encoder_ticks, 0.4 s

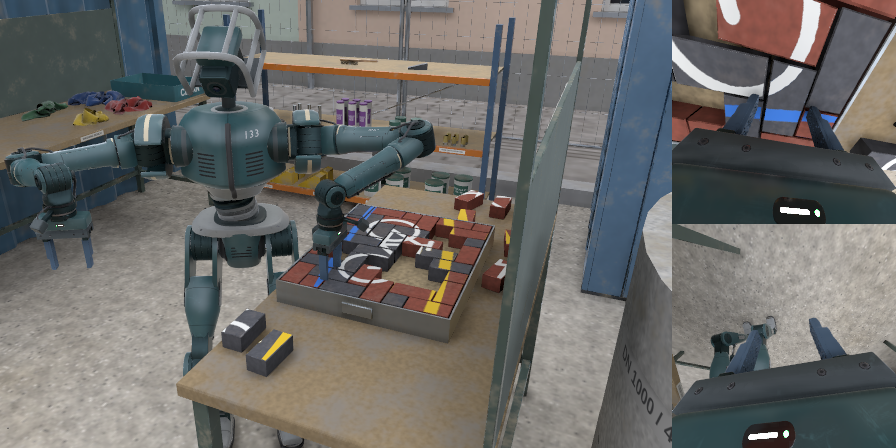R joints 80 73 -70 110 -89 101 37, 407 -360 170, 0 0 -100, 0 -100 0, 68. L joints 110 64 -123 130 -94 73 124, 338 251 79, 0 0 -100, 86 -51 0, 68. Torso joints 361. Base. Camera 1668 126 811, -91 9 -41, 11 99 0
2956,2875,1250,3297,1031,3195,2466,68,3296,2777,645,3531,983,2876,3455,68,361,0,0,2048

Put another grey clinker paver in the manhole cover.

2955,2874,1249,3294,1031,3195,2465,68,3336,2700,682,3459,1079,2898,3326,68,361,0,0,2048
